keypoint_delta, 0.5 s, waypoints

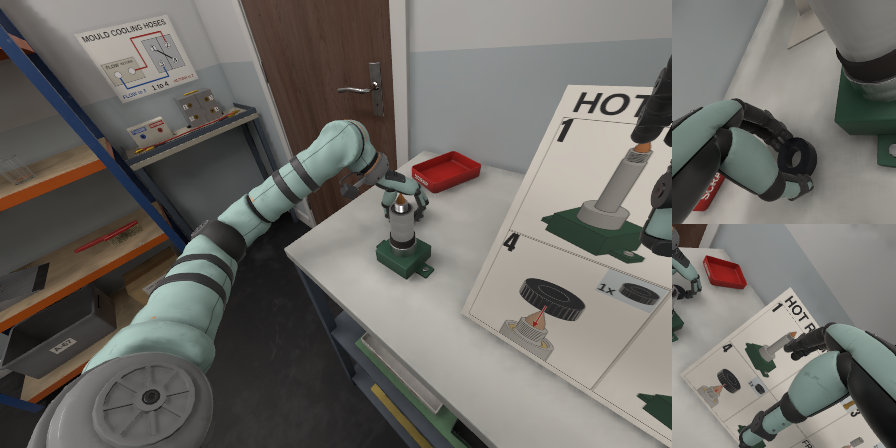R 147 92 112, 0 100 0, 63 0 78, 81, tips 13 -10 103, 18 89 104, 3 90 105. L 74 361 415, 0 100 0, -100 0 5, 38, tips 13 -14 104, 19 -65 106, 3 -64 106. Base. Head 41 27. Camera 375, -13 64 76, 98 20 0

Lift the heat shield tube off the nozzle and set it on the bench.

R500500500 L495391479488501502514501498t500507500i499494500m500493500 B500500500
